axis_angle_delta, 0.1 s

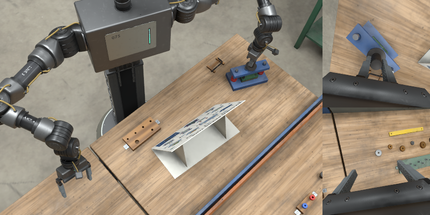R 559 -390 272, 40 -11 -91, 35 -90 26, 110. L 212 610 157, 0 0 -100, 50 -87 0, 29. Base. Camera 1067 -245 1679, -45 18 -88, 36 93 1

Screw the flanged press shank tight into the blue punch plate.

right position: 0.0 -0.1 -0.1; rotation: 0.57 -0.82 -0.09 0.1
left position: 0.1 -0.1 0.0; rotation: 0.01 0.01 -1.00 29.0; gripper: 0.0
base: 0.0 0.0 0.0
